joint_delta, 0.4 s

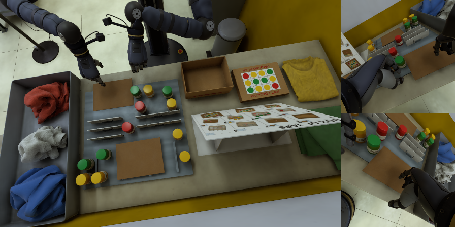R joints 71 56 -80 116 60 -76 55, 491 -210 75, -24 -2 -97, 96 11 -24, 52, tips 15 2 125, 15 96 125, 6 44 74, -10 40 66, -21 39 60. L joints 51 13 -62 115 21 -101 83, 483 -43 110, 3 -25 -97, -99 -12 0, 3, tips 15 -34 124, 16 -60 125, 6 -44 75, -10 -40 66, -21 -39 59. Torso joints 636. Base. Camera 889 155 733, -28 -5 -96, 2 100 -6

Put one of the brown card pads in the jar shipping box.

R479575513517469577467470t500521500i500479500m500500501r500500500l500500500 L504469475460483516514501t500500500i500499500m500500500r500500501l500500501 T498
